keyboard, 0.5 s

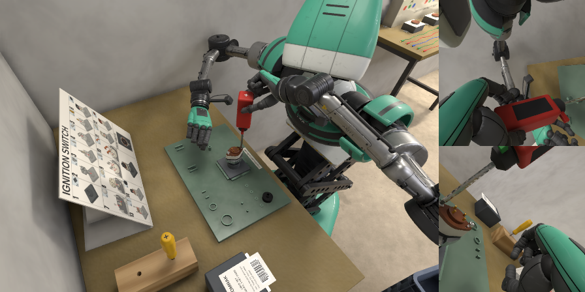R -60 633 555, -19 80 -57, 23 -53 -82, 2, tips 17 34 107, 18 59 108, 6 43 74, -10 40 66, -21 39 59. L 77 460 576, -76 64 12, -17 -1 -99, 36, tips 16 -21 124, 23 -71 125, 7 -71 125, -10 -43 56, -22 -42 51. Base. Camera 745, 0 74 67, 100 0 0

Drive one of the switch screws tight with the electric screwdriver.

R> x1 L> f1 x15
